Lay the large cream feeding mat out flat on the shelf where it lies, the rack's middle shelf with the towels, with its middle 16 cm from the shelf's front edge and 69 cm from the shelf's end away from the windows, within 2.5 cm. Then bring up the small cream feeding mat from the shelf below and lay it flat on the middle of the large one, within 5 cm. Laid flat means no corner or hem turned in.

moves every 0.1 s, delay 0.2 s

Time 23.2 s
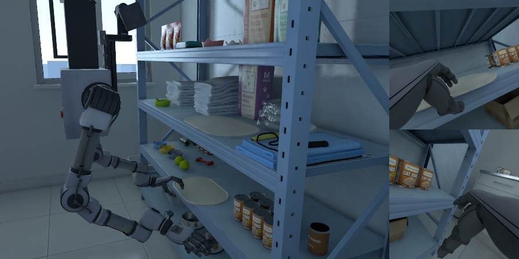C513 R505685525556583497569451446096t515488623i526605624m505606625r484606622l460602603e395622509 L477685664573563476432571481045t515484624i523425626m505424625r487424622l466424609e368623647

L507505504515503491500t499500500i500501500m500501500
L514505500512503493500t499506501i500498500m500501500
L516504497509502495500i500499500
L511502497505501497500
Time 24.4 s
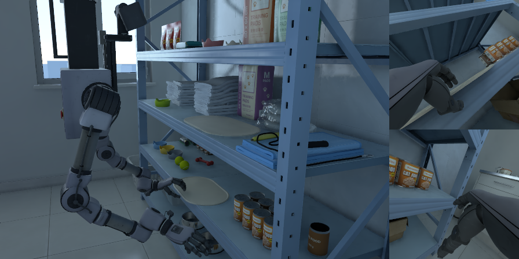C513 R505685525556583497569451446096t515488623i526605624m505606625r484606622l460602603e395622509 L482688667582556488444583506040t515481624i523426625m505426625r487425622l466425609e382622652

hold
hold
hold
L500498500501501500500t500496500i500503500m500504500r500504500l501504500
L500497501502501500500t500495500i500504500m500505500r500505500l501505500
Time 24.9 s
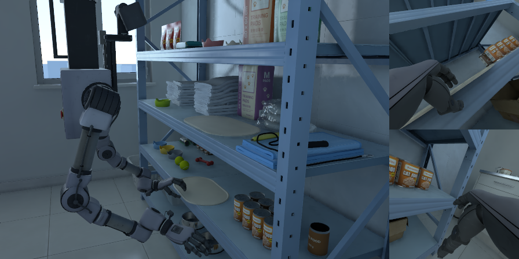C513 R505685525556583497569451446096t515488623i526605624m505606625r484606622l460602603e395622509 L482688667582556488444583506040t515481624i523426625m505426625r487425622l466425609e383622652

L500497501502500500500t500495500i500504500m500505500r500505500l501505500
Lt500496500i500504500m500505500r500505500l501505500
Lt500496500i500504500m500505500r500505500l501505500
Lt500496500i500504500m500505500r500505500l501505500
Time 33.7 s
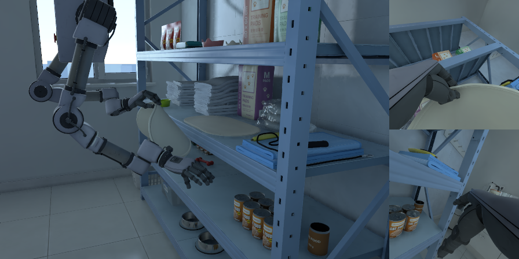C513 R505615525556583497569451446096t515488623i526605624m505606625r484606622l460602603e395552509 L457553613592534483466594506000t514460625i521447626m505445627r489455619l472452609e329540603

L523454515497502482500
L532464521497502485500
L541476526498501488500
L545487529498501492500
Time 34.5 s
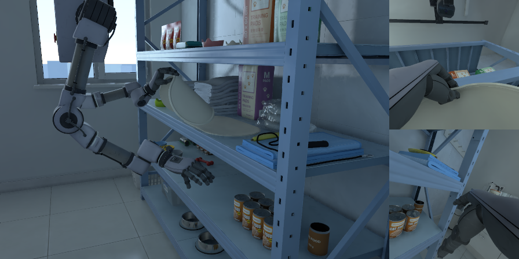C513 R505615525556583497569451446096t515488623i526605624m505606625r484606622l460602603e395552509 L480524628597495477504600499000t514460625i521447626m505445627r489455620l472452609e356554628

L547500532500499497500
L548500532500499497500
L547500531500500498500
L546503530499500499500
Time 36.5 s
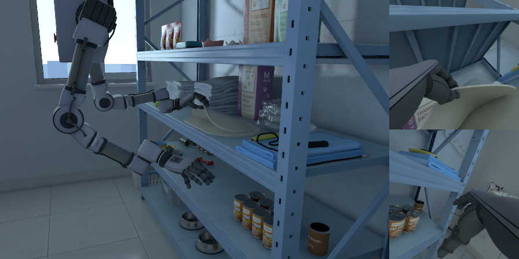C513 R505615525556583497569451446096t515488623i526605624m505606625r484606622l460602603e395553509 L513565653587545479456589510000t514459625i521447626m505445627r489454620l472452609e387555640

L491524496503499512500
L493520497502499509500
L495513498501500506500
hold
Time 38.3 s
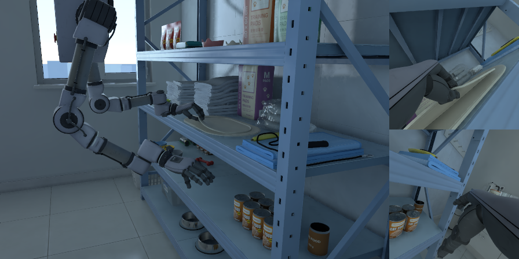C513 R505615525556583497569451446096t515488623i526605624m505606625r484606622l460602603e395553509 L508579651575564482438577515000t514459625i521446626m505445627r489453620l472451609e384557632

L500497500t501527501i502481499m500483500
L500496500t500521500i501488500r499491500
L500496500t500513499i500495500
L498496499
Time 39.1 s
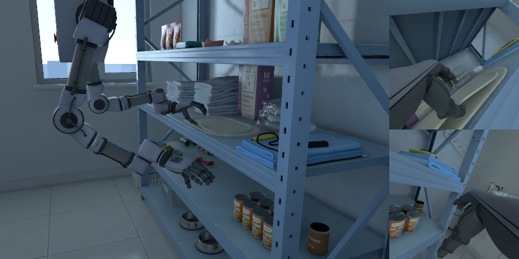C513 R505615525556582497569451446096t515488623i526605624m505606625r484606622l460602603e395553509 L506577650575564482438577515053t515491623i523424625m505424625r487424622l466424610e382557631

L464492499t500493501
L461489504
L459488510
L460488512
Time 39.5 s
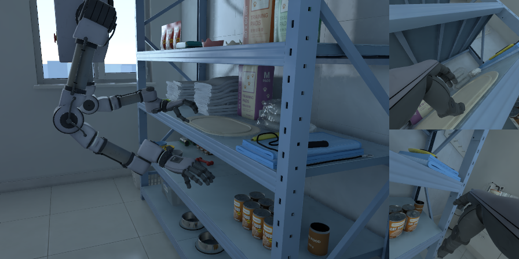C513 R505615525556583497569451446096t515488623i526605624m505606625r484606622l460602603e395553509 L494574648575564483437577514047t515486624i523424625m505424625r487424622l466424610e370557629

L466490511
L475492508
L488496504
hold
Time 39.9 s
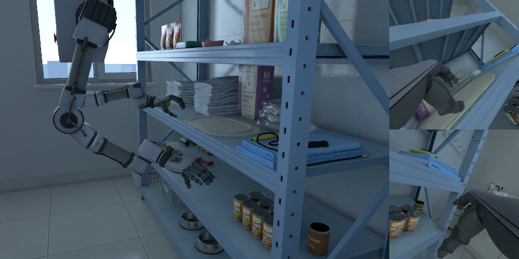C513 R505615525556583497569451446096t515488623i526605624m505606625r484606622l460602603e395553509 L478569652574564483437577515043t515483624i523424625m505424625r487424622l466424610e351551640

hold
hold
hold
hold
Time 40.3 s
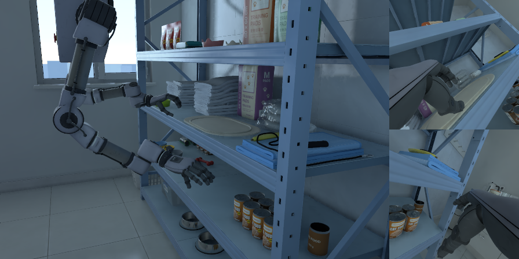C513 R505615525556583497569451446096t515488623i526605624m505606625r484606622l460602603e395553509 L475568653575564482438577515043t515483624i523424625m505424625r487424622l466424610e347549643

hold
hold
hold
hold
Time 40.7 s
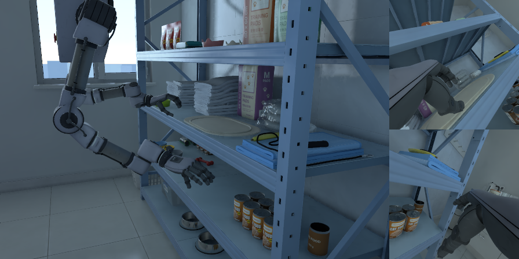C513 R505615525556583497569451446096t515488623i526605624m505606625r484606622l460602603e395553509 L475568653575564482438577515043t515483624i523424625m505424625r487424622l466424610e347549643

hold
hold
hold
hold
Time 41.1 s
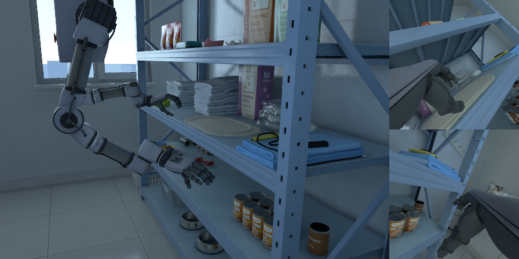C513 R505615525556583497569451446096t515488623i526605624m505606625r484606622l460602603e395553509 L475568653575564482438577515043t515483624i523424625m505424625r487424622l466424610e347549643

done
